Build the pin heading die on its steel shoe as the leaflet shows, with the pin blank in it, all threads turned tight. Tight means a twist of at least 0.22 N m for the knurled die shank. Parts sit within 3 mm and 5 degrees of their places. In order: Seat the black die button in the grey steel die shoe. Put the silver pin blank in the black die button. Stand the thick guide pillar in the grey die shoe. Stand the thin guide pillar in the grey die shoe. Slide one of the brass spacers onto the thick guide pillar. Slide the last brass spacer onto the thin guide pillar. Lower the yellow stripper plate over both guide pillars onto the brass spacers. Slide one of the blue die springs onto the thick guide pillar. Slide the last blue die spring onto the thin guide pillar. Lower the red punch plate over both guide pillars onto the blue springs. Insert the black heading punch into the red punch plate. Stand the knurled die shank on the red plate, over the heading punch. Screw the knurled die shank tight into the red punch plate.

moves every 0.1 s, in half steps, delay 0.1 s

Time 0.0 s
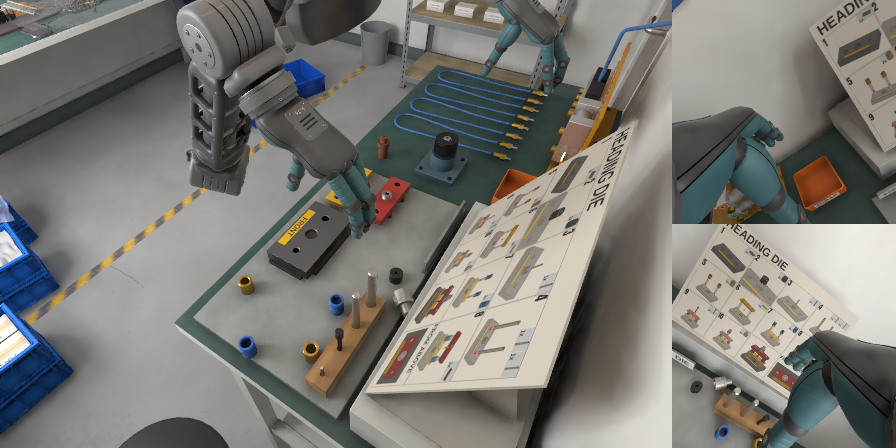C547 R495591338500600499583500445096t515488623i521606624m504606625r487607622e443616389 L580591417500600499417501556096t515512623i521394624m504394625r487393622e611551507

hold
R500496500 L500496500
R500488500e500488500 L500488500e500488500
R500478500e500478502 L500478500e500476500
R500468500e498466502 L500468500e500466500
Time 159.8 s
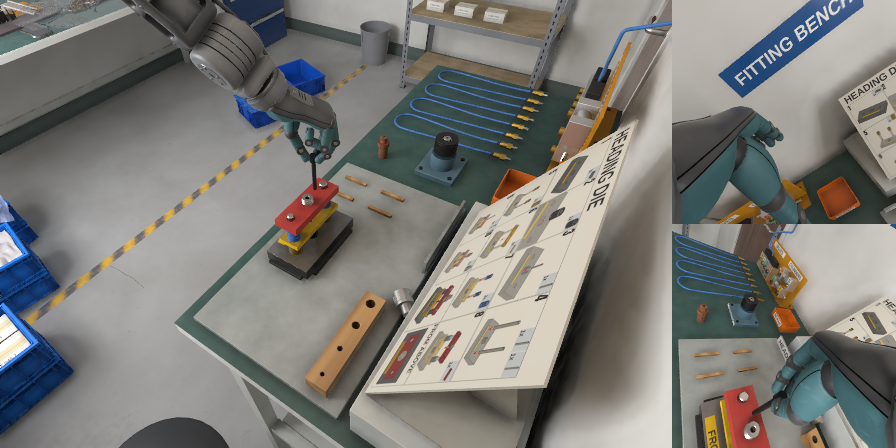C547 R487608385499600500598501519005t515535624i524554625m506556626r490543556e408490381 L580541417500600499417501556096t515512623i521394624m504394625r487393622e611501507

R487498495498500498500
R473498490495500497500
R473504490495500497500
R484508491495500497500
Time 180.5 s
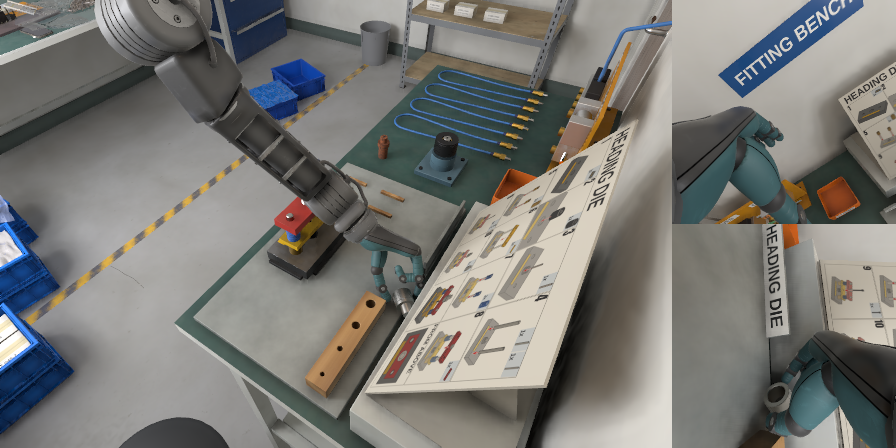C547 R526657346513579440598497517022t515521625i515573626m506544574r490540566e447543366 L580541417500600499417501556096t515512623i521394624m504394625r487393622e611501507

Rt500505500i500494500
Rt500504500i500494500
Rt500505499i500494499r500500499
Rt502518495i503482494m500500497r500500497
Rt503530489i505471488
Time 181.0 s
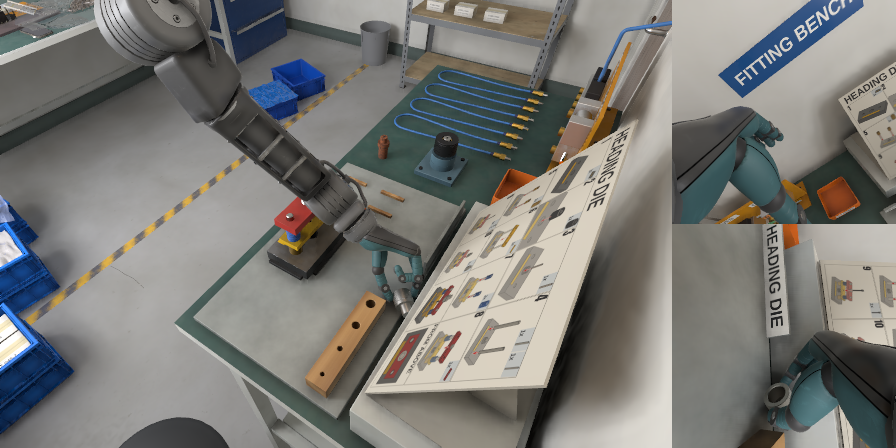C547 R526657346513579440598497517016t515525625i515568626m506544574r490540566e447543366 L580541417500600499417501556096t515512623i521394624m504394625r487393622e611501507

Rt503533487i505468486m500500497r500500497
Rt503534487m500500497r500500497
Rt504533487i502468486m500500497r500500497
Rt506533487m500500497r500500497
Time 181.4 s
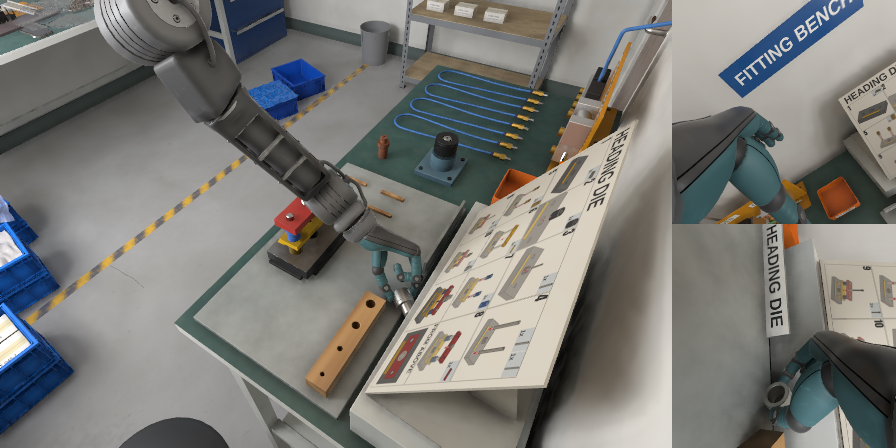C547 R526657346513579440598497517014t513526624i518567625m507544570r490541562e447543366 L580541417500600499417501556096t515512623i521394624m504394625r487393622e611501507

Rm500500497r500500497
R500500502
R501498506500506498500t507533487m500500497r500501497
R502496510500514498500
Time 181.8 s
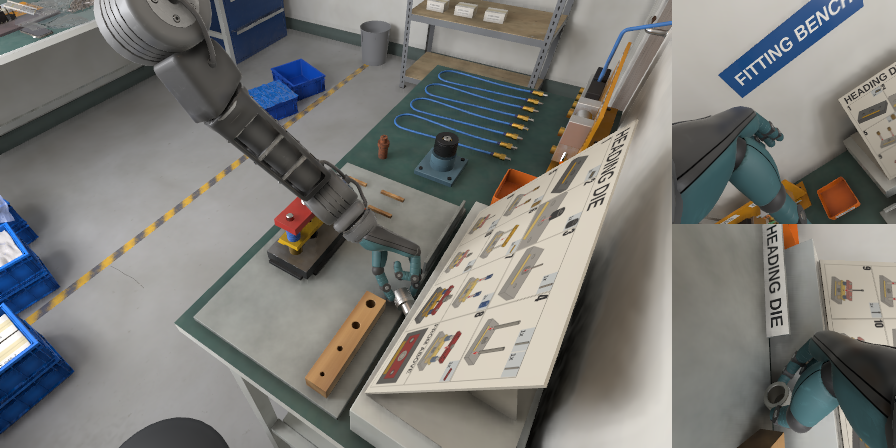C547 R526657346513579440599497517014t514527624i519567625m507544567r490541558e447543366 L580541417500600499417501556096t515512623i521394624m504394625r487393622e611501507

R501496516500522500500t507533487m500500497
R502496518500526500500i502468486m500501498r500501499
R502498520500528500500
R502498520500530500500
